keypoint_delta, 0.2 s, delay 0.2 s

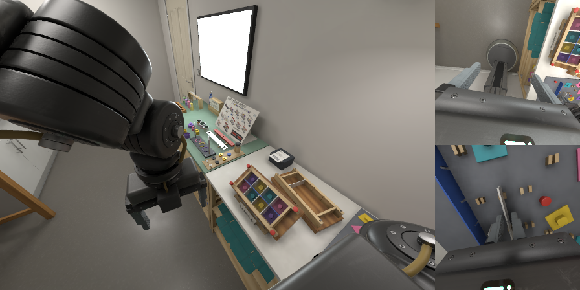R 644 681 105, 0 100 0, 85 0 52, 18. L -90 303 164, 0 100 0, 91 0 40, 110. Base. Camera 1587, 0 60 80, 100 0 0

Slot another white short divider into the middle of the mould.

R500510500 L500500500 B500500500
